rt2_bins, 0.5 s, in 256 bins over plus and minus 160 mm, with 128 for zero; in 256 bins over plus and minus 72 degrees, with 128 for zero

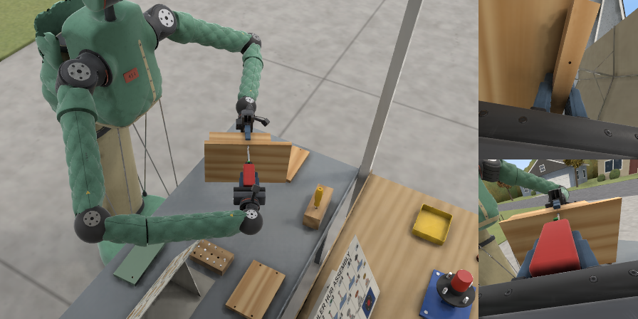R 734 -127 352, -49 87 0, 87 49 1, 42. L 638 40 351, 51 -86 0, 2 1 100, 18. Base. Camera 1259 -1173 1612, -34 62 -71, 87 49 2

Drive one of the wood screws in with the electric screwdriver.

0 127 130 128 128 128 128 181 128 128 128 128 128 128 252 128 128 128
